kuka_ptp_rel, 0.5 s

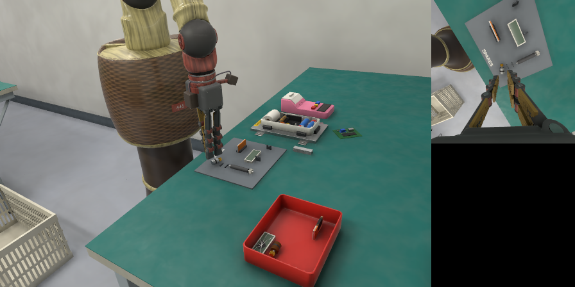R joints 12 12 60 78 0 31 81, 539 -103 61, -1 0 -100, 100 -5 -1, 22. Torso joints 294. Base. Camera 1178 -499 482, -74 48 -48, 58 81 -9

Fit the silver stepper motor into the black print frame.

PTP_REL {A1 0.24, A2 2.85, A3 0.98, A4 -1.38, A5 0.02, A6 -2.46, A7 -0.26}
